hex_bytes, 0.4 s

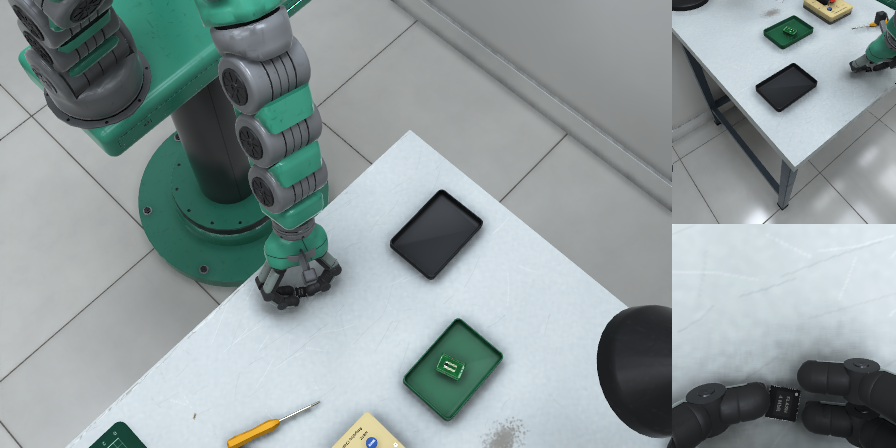R -67 1109 363, 3 92 -40, -93 -11 -34, 15, tips 0 -16 130, 12 15 131, -12 16 130. L 136 820 766, 4 64 -77, -100 0 -6, 126, tips 0 75 145, 12 -74 147, -12 -74 147. Camera 1963, -1 92 40, 100 1 0

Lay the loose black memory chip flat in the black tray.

8007FF800800800800F558008088058007BA8008007F47FE8008007FF800800800000800800800800800800800800800
